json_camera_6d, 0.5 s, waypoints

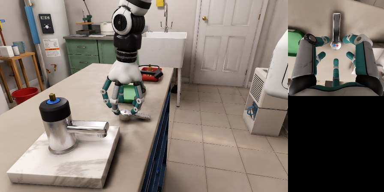R -66 29 603, -10 90 43, -83 16 -53, 67, tips 0 -42 147, 40 -13 146, 24 34 147, -24 34 147, -40 -13 147. Base. Camera 333, -1 -90 -43
{"arm": {"position": [-0.066, 0.029, 0.603], "rotation": [0.545, 0.410, -0.731, -0.833, 0.161, -0.530], "gripper": 0.067, "thumb": [0.000, -0.042, 0.147], "index": [0.040, -0.013, 0.146], "middle": [0.024, 0.034, 0.147], "ring": [-0.024, 0.034, 0.147], "little": [-0.040, -0.013, 0.147]}, "base": [0.000, 0.000, 0.000]}

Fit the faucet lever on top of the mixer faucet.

{"arm": {"position": [-0.064, 0.052, 0.614], "rotation": [0.534, 0.412, -0.739, -0.840, 0.158, -0.519], "gripper": 0.052, "thumb": [0.000, -0.032, 0.147], "index": [0.032, -0.011, 0.147], "middle": [0.020, 0.028, 0.147], "ring": [-0.020, 0.027, 0.147], "little": [-0.032, -0.010, 0.147]}, "base": [0.000, 0.000, 0.000]}
